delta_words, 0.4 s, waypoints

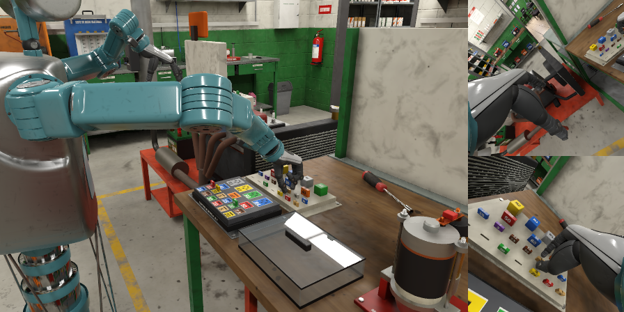R 151 443 903, 8 100 4, 87 -9 49, 4, tips 15 33 125, 16 61 126, 6 44 74. L -239 192 1179, 0 100 0, -87 0 -49, 96, tips 15 12 123, 21 -106 124, 4 -106 125. Base. Camera 480, -1 36 93, 100 2 0

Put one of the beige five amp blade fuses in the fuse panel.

R right 0 close 4t501508499i501492500m500500500 L right 0 B500500500
